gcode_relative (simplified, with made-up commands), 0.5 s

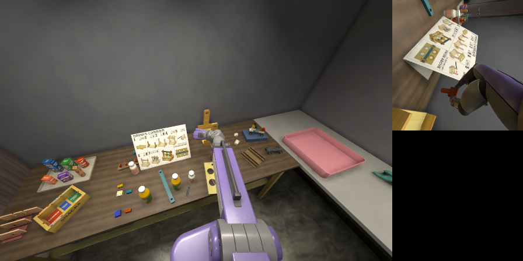R 689 -86 212, 73 -22 -65, 33 94 4, 3, tips 15 32 121, 16 65 122, 7 33 70, -8 29 64, -17 31 57. Base. Camera 35 144 897, 70 -23 -67, -31 -95 0

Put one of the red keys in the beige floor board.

G91 G1 X-6.8 Y-103.0 Z-62.3 A-0.1 B-0.5 C10.4 S0.0
